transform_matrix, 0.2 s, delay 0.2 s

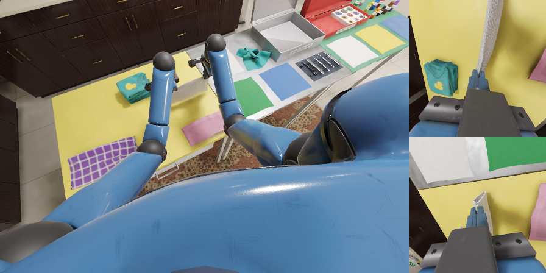R 667 -218 962, 32 5 -95, -94 -15 -32, 4. L 632 -14 963, 32 5 -95, -94 -14 -32, 4. Base. Camera 87 -19 1560, 38 -13 -91, -31 -95 0
right matrix: 0.157 -0.935 0.318 0.667 -0.988 -0.149 0.050 -0.218 0.000 -0.322 -0.947 0.962; gripper: 0.004
left matrix: 0.153 -0.936 0.318 0.632 -0.988 -0.144 0.051 -0.014 -0.001 -0.322 -0.947 0.963; gripper: 0.004
base: 0.000 0.000 0.000

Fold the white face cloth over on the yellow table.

right matrix: 0.157 -0.929 0.335 0.673 -0.988 -0.148 0.054 -0.192 0.000 -0.340 -0.941 0.953; gripper: 0.000
left matrix: 0.161 -0.927 0.338 0.639 -0.987 -0.153 0.051 0.012 0.004 -0.341 -0.940 0.953; gripper: 0.000
